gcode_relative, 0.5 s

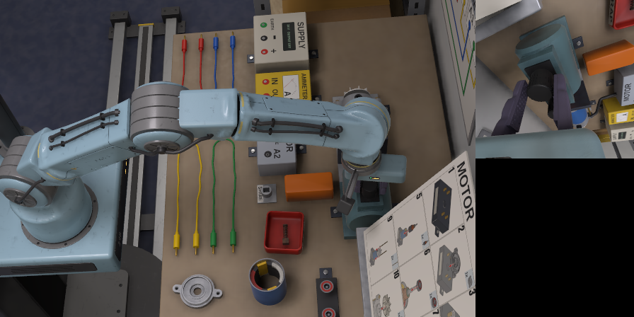R 687 -61 145, 1 -1 -100, -99 16 -1, 34. Camera 606 -789 1434, -10 53 -84, 99 0 -11

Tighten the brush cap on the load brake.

G91 G1 X2.1 Y-5.9 Z-0.6 A-0.4 B0.2 C21.7 S15.2
